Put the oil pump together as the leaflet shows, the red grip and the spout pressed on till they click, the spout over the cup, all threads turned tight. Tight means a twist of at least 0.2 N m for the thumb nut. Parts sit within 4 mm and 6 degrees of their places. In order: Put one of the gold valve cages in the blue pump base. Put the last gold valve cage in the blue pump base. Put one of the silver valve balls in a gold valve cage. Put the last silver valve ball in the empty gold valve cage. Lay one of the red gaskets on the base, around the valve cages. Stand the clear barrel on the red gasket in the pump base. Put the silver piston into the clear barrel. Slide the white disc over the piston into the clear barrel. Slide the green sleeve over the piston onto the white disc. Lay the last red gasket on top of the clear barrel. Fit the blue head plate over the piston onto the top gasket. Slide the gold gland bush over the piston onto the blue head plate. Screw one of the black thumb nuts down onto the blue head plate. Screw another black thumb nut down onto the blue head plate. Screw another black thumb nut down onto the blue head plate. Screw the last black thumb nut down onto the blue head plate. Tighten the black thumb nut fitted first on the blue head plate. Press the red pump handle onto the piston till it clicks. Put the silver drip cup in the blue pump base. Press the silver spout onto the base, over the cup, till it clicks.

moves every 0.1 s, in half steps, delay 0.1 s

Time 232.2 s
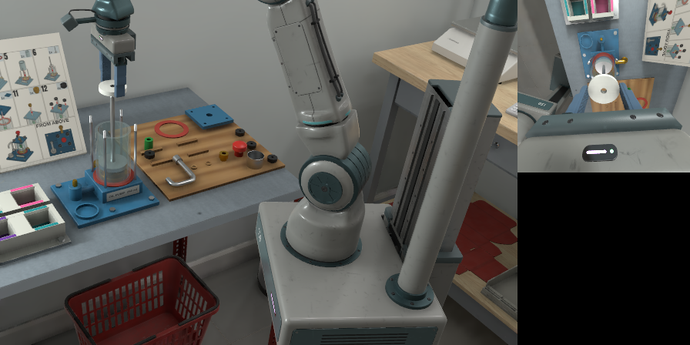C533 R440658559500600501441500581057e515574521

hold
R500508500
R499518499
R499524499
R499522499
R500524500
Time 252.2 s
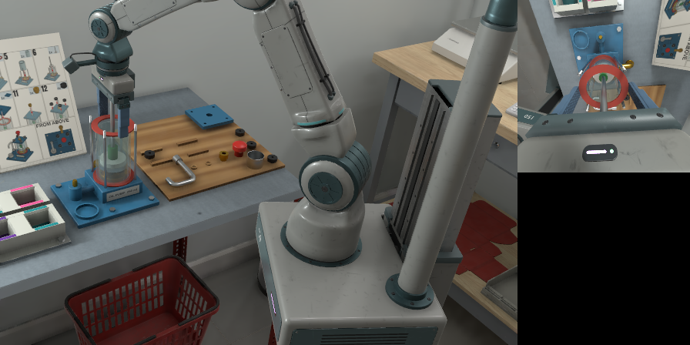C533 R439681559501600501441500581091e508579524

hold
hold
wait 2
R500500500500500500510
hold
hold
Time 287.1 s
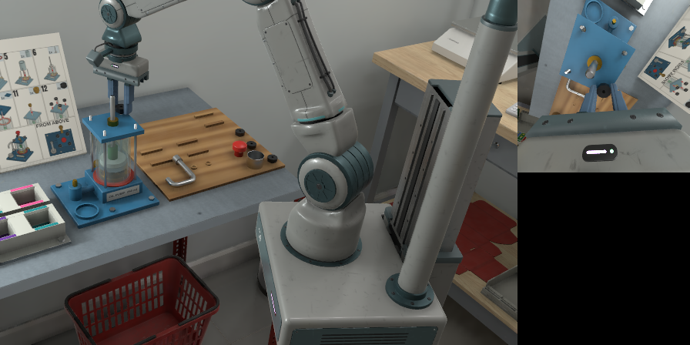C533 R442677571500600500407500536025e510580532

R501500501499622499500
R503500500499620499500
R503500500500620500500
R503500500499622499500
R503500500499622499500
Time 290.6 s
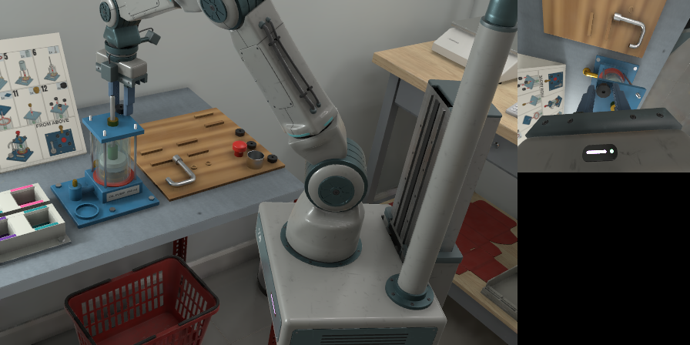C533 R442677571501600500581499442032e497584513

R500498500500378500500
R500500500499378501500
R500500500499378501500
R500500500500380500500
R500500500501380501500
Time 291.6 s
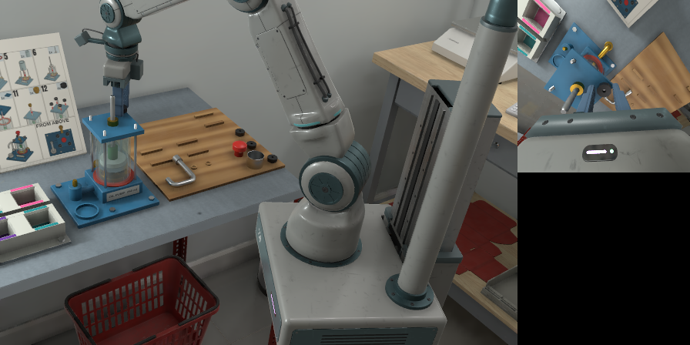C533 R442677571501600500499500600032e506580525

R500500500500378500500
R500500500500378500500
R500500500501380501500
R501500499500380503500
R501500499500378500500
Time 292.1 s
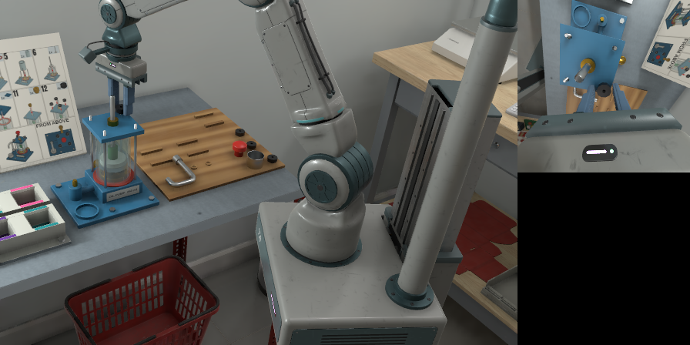C533 R442677571501600500413500549032e510580530

R500500500500382500500
R497500500500400500500
R500500500500428500500
R500500500500482500500
R500500500500536500488
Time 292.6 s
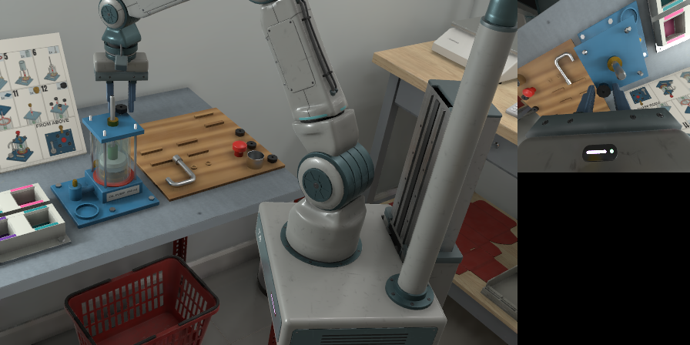C533 R442677571501600500404501472032e512581535

R499500499500582500500
R500500500500608500500
R501500501500620500500
R501500501500620500500
R501500501500620500494
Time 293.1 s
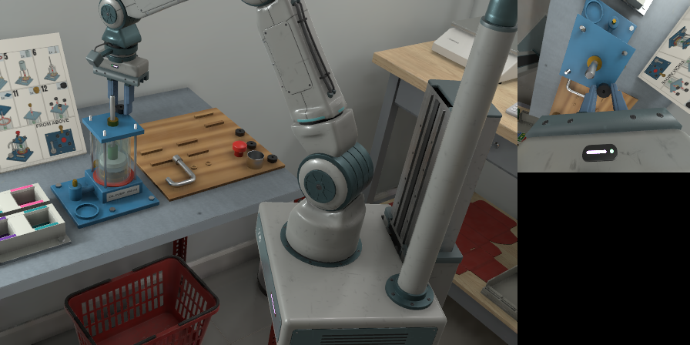C533 R442677571500600500411500546026e510580532

R503500500500622500500
R503500500499622499500
R503500500499622499500
R503500500499622499500
R503500500499622499500
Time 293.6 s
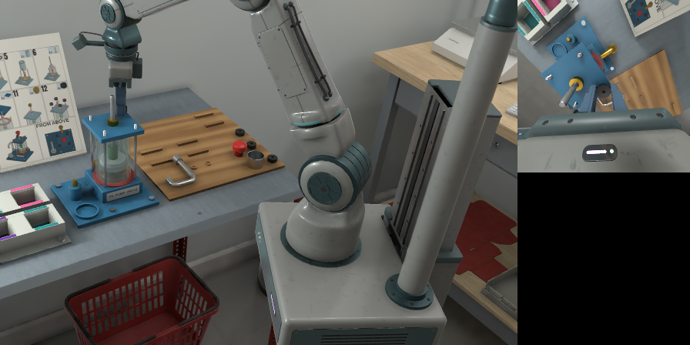C533 R441677571500600500495500600025e507580526

R503500500499622499500
R503500500499622499500
R503500500499620499500
R503500500499620499500e480506472
R503500497499622499500
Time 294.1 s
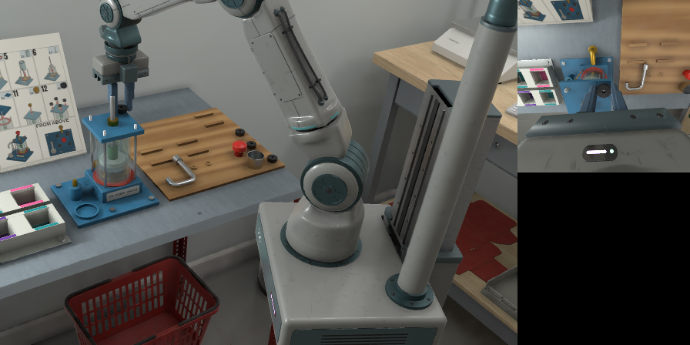C533 R442677572500600500584500554025e503581521

R503500497499622499500
R501500499499620499500
R501500499499620499500
R501500499499622499500
R501500499499622499500
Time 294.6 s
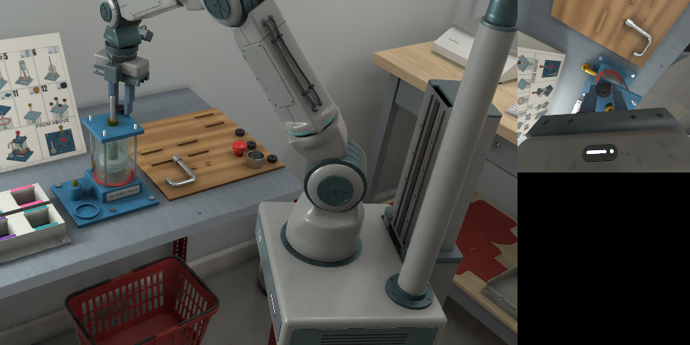C533 R442677571500600500589500454025e499583514

R501500499499622499500
R501500499499620499500
R501500499499620499500
R500500500499618499500
R500500500499600499500
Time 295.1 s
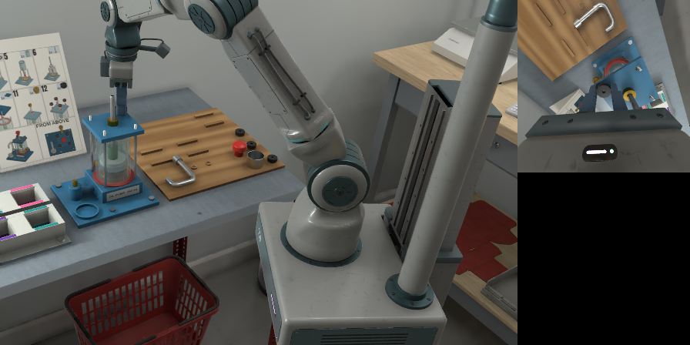C533 R442677571500600500504500400025e493586507

R500500500499576499500
R500500500500544500500
R500500500500518500500
hold
hold
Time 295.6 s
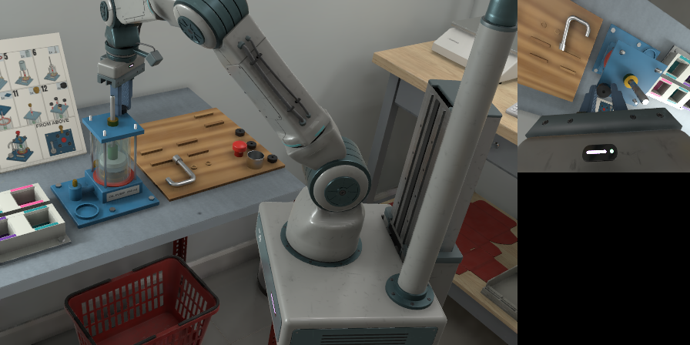C533 R442677571500600500459500409025e490589503

R500500500500474500510
R500500500500444500507
R500500500500412500500
R501498501500392500500
R501500501501380501500
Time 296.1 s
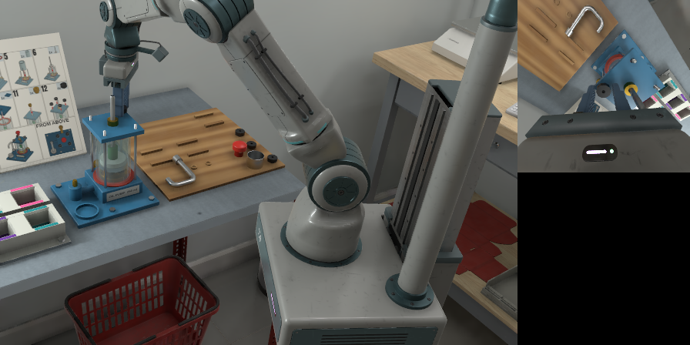C533 R442677571501600500501500400032e492587506

R500500500501376501500
R500500500500376500500
R500498500500378500500
R500500500500378500500
R501500499500378500500
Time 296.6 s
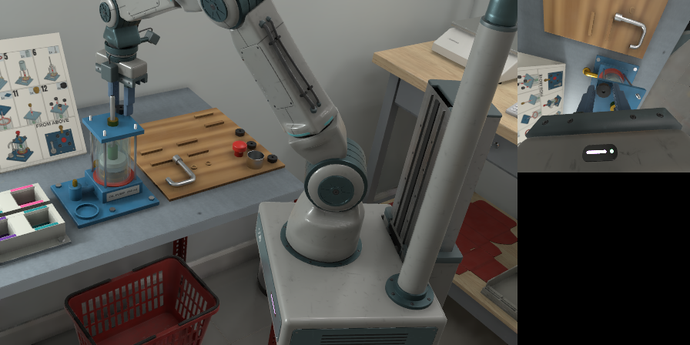C533 R442677571501600500588500452032e498583513

R500500500500378500500
R499498501499378501500
R500500500499376501500
R500500500500376500500
R501500499501378501500
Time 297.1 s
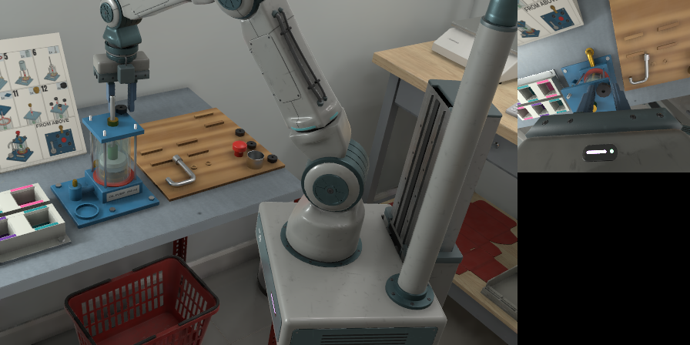C533 R442677571500600500590500544032e503581520

R500498500501378501500
R500500500500378500500
R499500499500376500500
R499502499500376500500
R500500500500378500500
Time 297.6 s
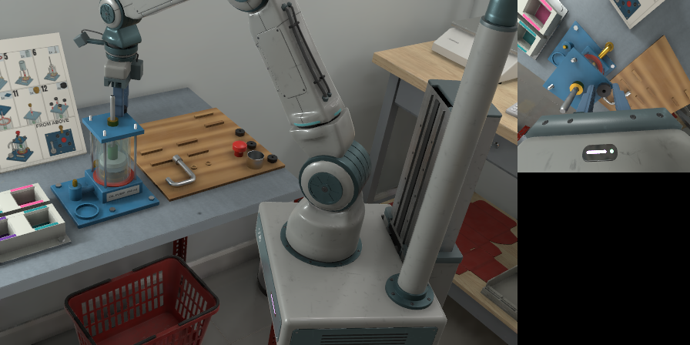C533 R442678571501600500494500600032e506580525

R501500501500378500500
R500500500500378500500
R501500499501376501500
R500498500501380501500
R500500500500398500500
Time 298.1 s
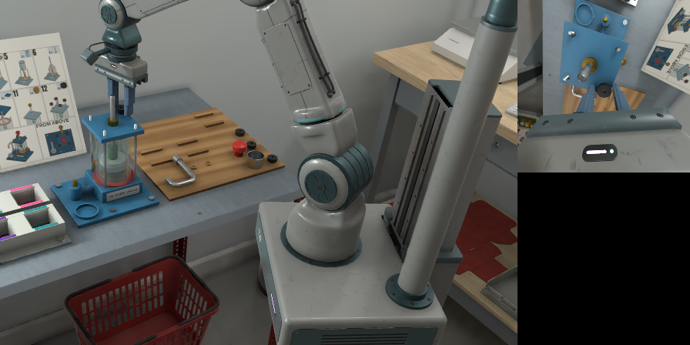C533 R442678571501600500410500543032e510580531

R500500500500428500500
R500500500500482500500
R500500500500536500488
R500500500500582500500
R500500500500606500500
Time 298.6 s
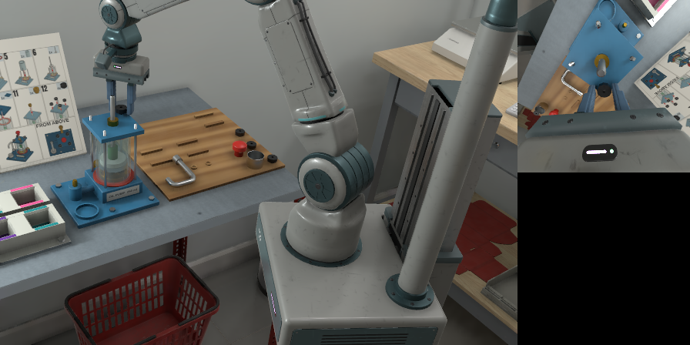C533 R442677571501600500402500522024e511580533

R501500499500618500500
R501500499499620499500
R501500499499622499495
R501500499500622500500
R503500500500620500500
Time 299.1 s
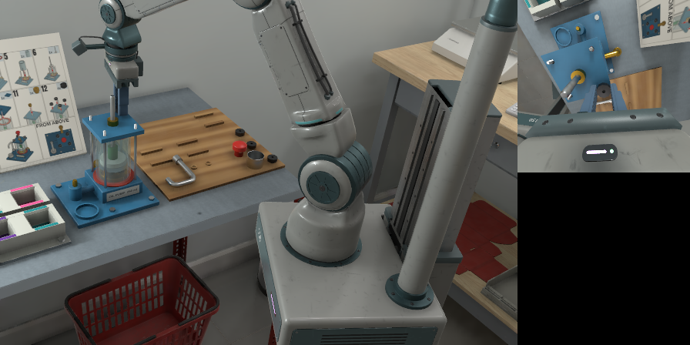C533 R442677571501600500457500590024e508580528

R503500500499620499500
R503500500499620499500
R501500499499622499500e480504472
R501500499499622499500
R501500499499620499500
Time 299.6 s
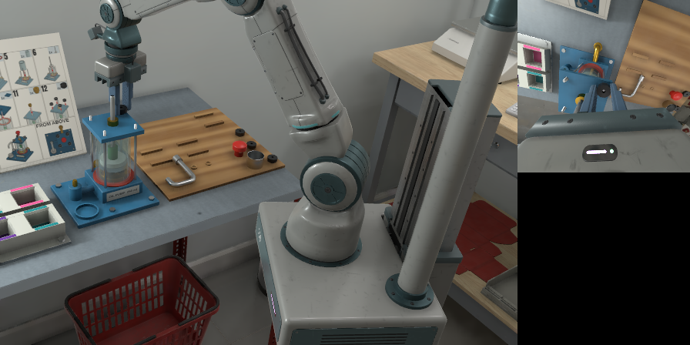C533 R442677571500600500565499576024e504581522

R501500499499620499500
R501500499499620499500
R501500499499620499500
R501500499499620499500
R501500499499620499500
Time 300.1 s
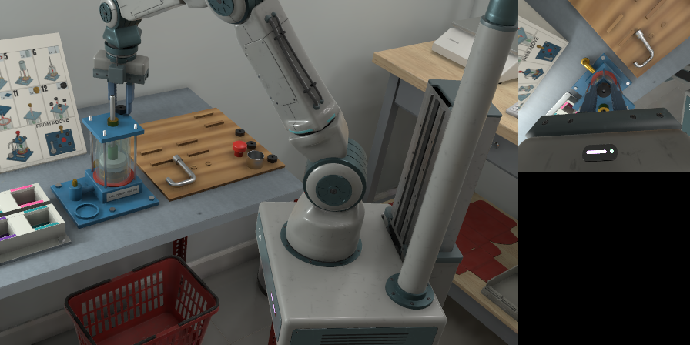C533 R442677571501600500600499492024e500582516

R501500499499620499500
R501500499499620499500
R501500499499622499500
R501500499499622499500
R501500499499620499500
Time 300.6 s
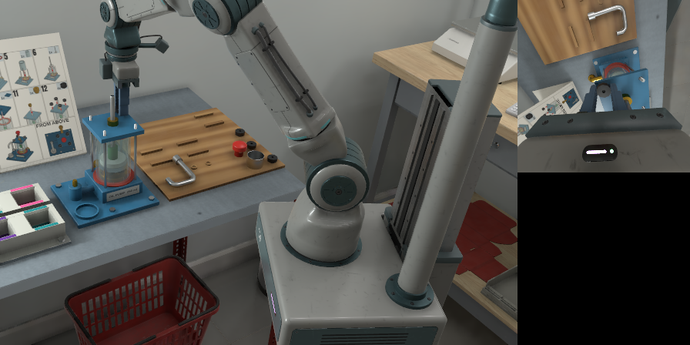C533 R442677571500600500534500406024e495585509

R500500500499620499500
R501500501499616499500e470526468
R501500501499600499500
R501500501499576499500
R501500501499544499500
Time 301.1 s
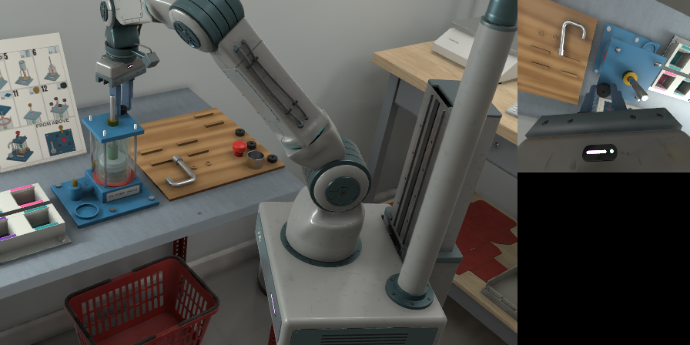C533 R442677571500600500448500414024e488590502

hold
hold
R501500501500500500500
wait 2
R501500501500500500510
R501500501500500500509
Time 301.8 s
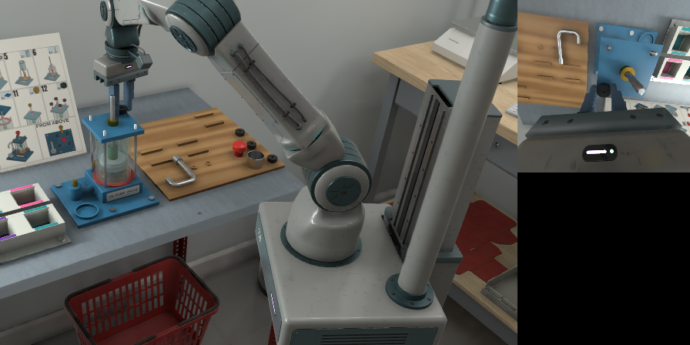C533 R442677571500600500433500426024e487592501

hold
hold
R499490499
R499476499
R503460500500498500500
R507452501500494500500
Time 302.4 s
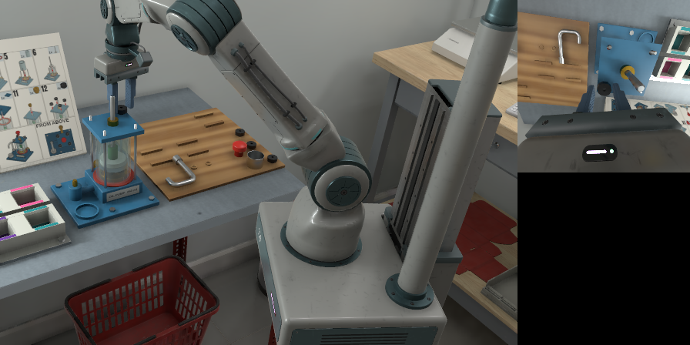C533 R442675571500600500433500426033e488591501

R517462511500482500500
R536488524500466500500
R554516533500450500500
R566530542500440500500
R570536543500434500504
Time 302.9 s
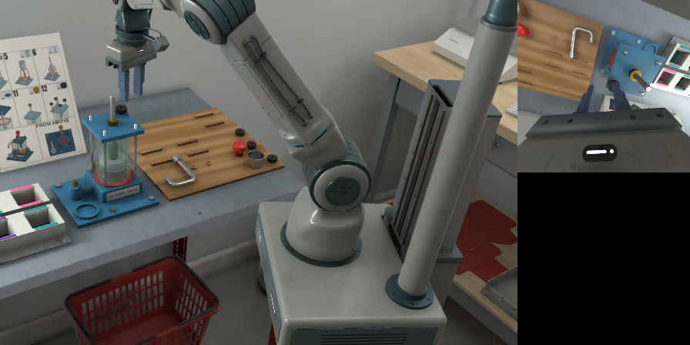C533 R448670575500600500450500413033e493586504

R571538544501432499500
R571538544501432499500
R571536544500432500500
R571536544500432500500
R571536544500432500500
